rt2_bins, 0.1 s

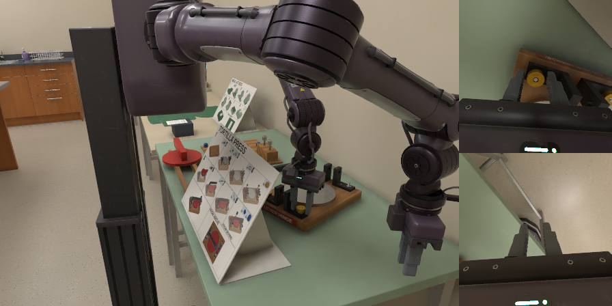R 463 -422 968, -1 0 -100, -34 -94 0, 22. L 398 -58 883, 0 1 -100, -68 73 0, 35. Base. Camera 64 -868 1396, 14 92 -37, 99 -16 -2

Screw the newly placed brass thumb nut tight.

0 128 128 128 128 128 128 204 128 127 128 127 128 162 161 128 128 128
